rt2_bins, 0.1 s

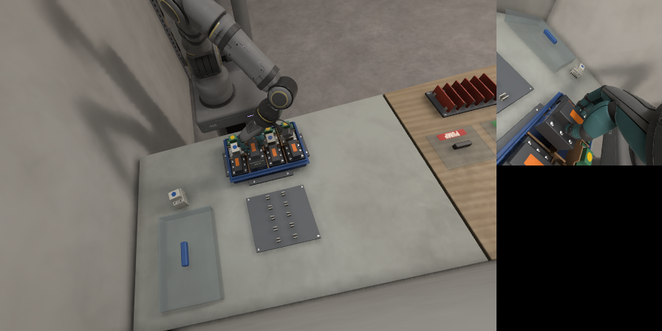R 374 88 139, 0 0 -100, 0 -100 0, 23, tips 13 21 104, 18 56 105, 3 57 106. Base. Camera 781 102 773, -48 -6 -87, 19 97 -17

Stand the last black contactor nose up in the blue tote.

0 127 128 122 128 131 130 229 128 128 128 128 128 128 128 128 128 128 128 128
